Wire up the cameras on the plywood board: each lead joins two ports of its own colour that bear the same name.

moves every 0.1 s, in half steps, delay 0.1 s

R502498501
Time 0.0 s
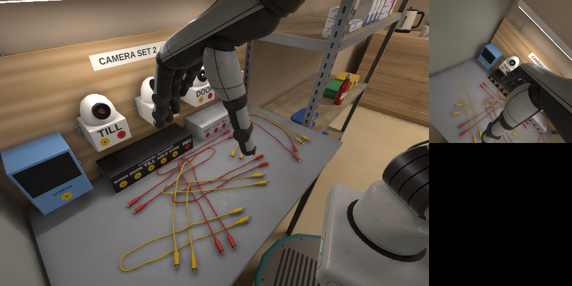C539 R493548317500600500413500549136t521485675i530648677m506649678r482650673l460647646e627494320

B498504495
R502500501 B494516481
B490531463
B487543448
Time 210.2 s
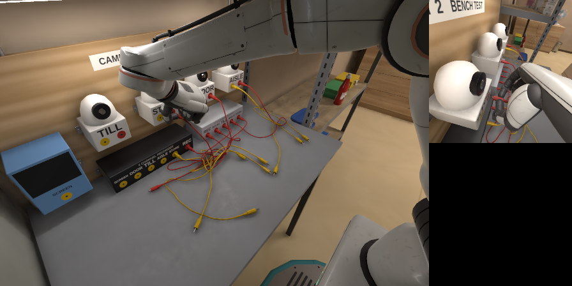C539 R469591394474591531576500565000t526552654i527579657m509565588r486561579l468560572e555508309

R498498506
R495498506
hold
Rt503514493i502486492m500499501
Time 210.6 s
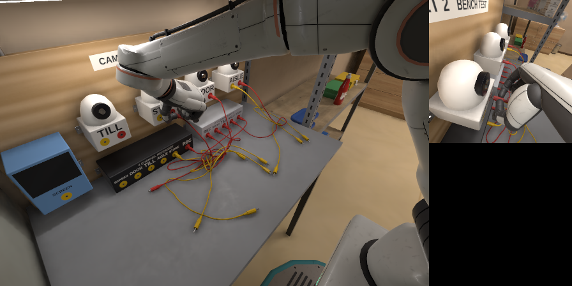C539 R468591395475592530576500565000t525553654i527579657m509565588r486561579l468560572e554509310

Rt503517492i502483490
Rt504519490i504481488
R500498503t505523488i505478486
R500496503t505525485i506476484
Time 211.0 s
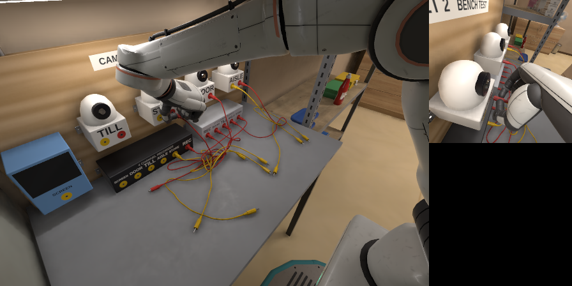C539 R468591396474592530576500565000t525553654i526579657m509564589r486561579l468560572e554509310

R499494502t505525486
hold
R499496504
R501502506
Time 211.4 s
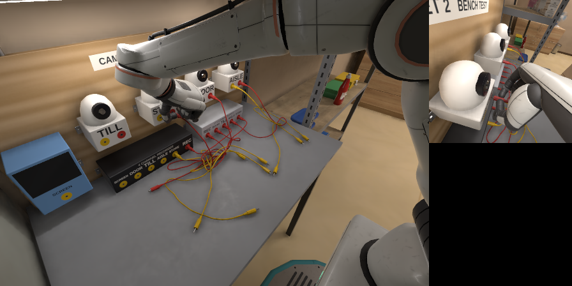C539 R468591395474592530576500565000t525553654i526579656m509564589r486561579l468560572e553509310

R503504505
R501504506
hold
R499496504
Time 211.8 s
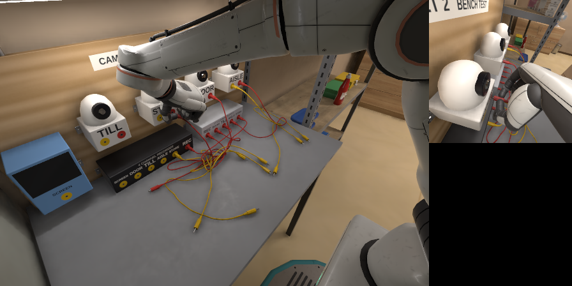C539 R468591396474592530576500565000t524553654i526579656m509564589r486561579l468560572e553509310

R496496505
hold
hold
R507496495503498505500
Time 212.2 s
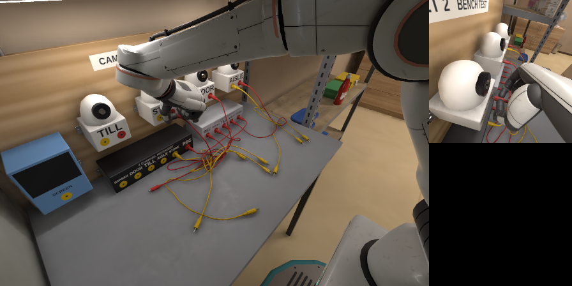C539 R468591396474592530576500565000t524553654i526579656m509564589r486561579l468560572e553509310

R514498489506498508500
R514498489506500505500
Rt504522488i505479487
Rt503518491i503483491m500501499r500501499
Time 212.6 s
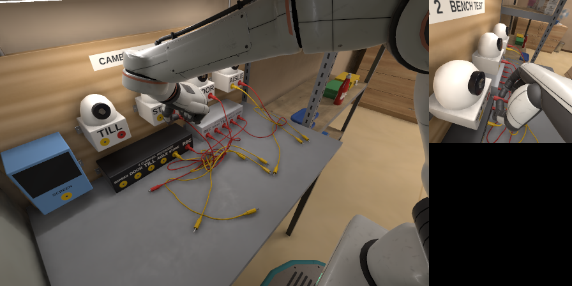C539 R469591394471590533576500565000t525553654i526579656m509564589r486561579l468560572e557506308

Rt503513493i503487493m500501498l500501499
Rt502511495i499488494m500501499
Rt503512494i496488493m500500501l501500500
Ri500489494r499500500l501499501
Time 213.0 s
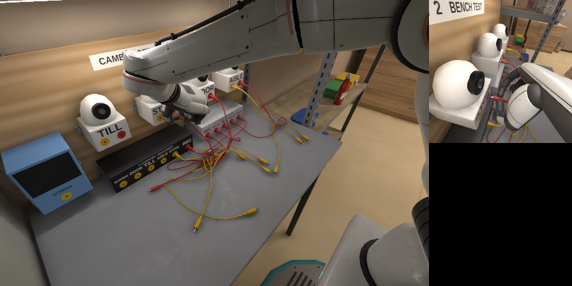C539 R469591394471590534576500565000t525552654i530578657m509565587r486562578l468560571e557506308

hold
hold
R500494500495498496500
R497488500491494492500
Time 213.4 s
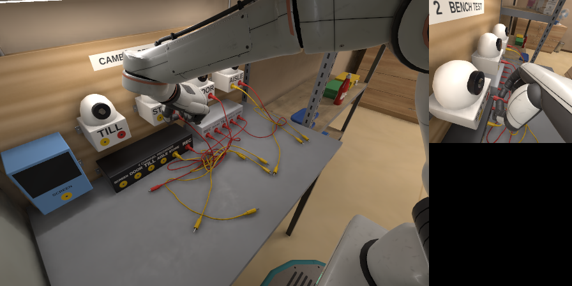C539 R470591394471590533576500565000t525552654i526579657m509565588r485562579l468560572e557506308

R496490502492494494500
R496496505
R495500506
R496498507
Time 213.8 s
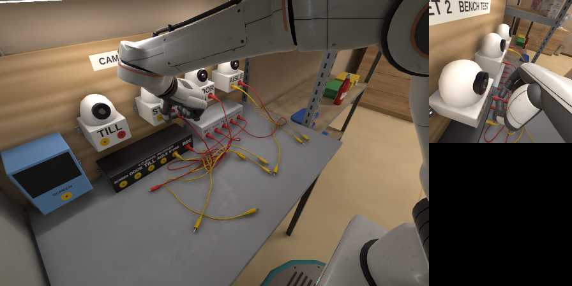C539 R468590394474592528574500568000t525552654i526579657m509565588r485562579l468560572e555508309

R498496506
R500496503i502488493
Rt503515492i503485491
Rt503518491i504483490
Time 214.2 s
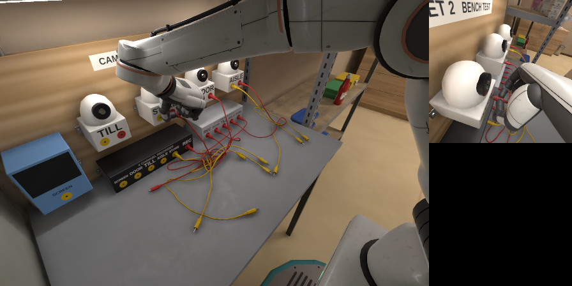C539 R468590395474592528574500568000t525553654i526579657m509565588r485562579l468560572e554508309

Rt503522488i504479487r500500501
R499498502502498501500t504524486i505477485
R496498505503494503500t504525485i505476484
R495500506503492505500t505525486
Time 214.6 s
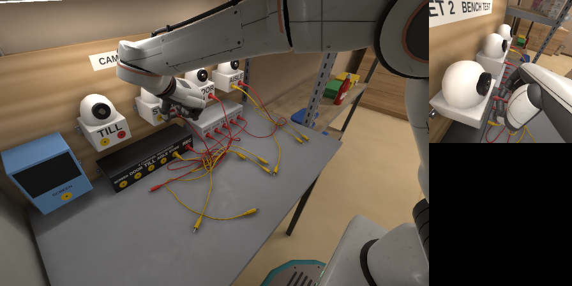C539 R467590395473592528573500568000t524553654i527579657m509565588r485562579l468560572e555508309

R492502506505494507500
R489498507503498503500
R486494507497502495500
R489496507497502497500
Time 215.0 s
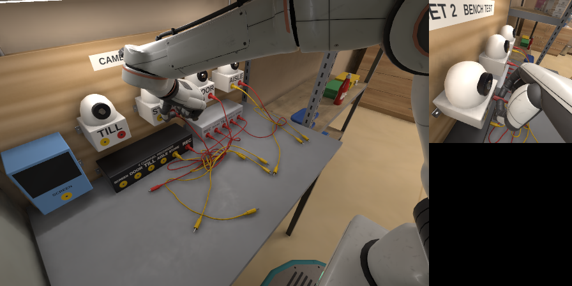C539 R466590397470591530571500570000t524553654i526579657m509565588r485562580l468559572e556507309

R492498506505496504500t504524486
R493500505
hold
hold
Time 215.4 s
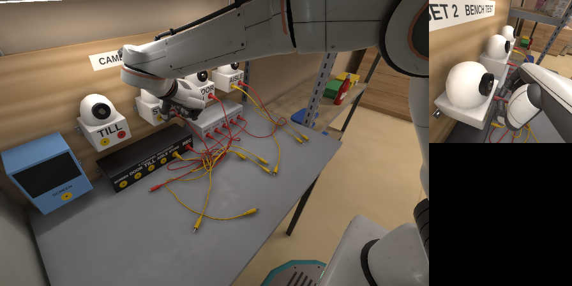C539 R466590397470590530571500570000t523554654i526579657m509565588r485562580l468559572e555508309

R497498503t503515493i503484491
R503498500t500503499i500497499
Rt499499500i499500500
R501496498t499498500i499501500
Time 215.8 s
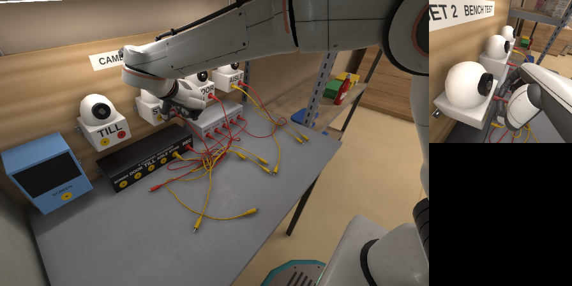C539 R466590397470590530571500570000t524553654i528579657m509565588r485562580l468559572e556507309

R512488489500498500500t500498499i500501499
R525478476499496502500t501498499i500502499
R540472463499492502500t501493500i499508499m500499505r500498503l501498503
R553476451500486500500t500491501i498511500m500499508r500498504l501498505
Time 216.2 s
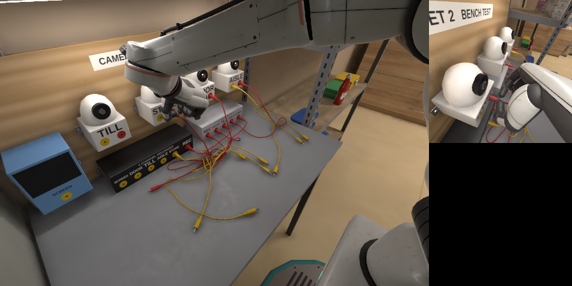C539 R469587394469590529569501572003t524550653i526582657m509565589r485561580l468559572e559505307

R563484435500480500500t500493501m500499508r500497509l501498508
R566496425500476500500i499503500m500500508r500499506l501498506
R563510423500472500500m500499507r500500505l500500504
R553524419498470499500m500499506r500500503l501500502
